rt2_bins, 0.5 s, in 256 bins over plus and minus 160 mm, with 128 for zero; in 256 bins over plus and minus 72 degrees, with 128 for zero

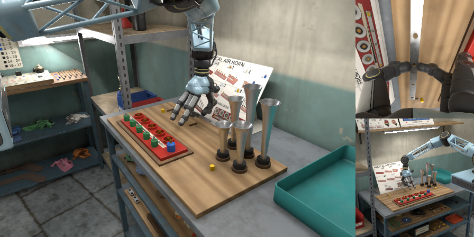R 816 208 70, -7 0 -100, -100 1 7, 12, tips 0 -20 158, 30 112 168, 0 15 160, -30 113 166. Base. Camera 210 -593 523, 48 77 -42, 84 -54 -4

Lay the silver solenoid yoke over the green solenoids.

0 62 152 163 128 128 128 255 128 132 126 128 124 131 128 125 126 128 121 132 128 128 128
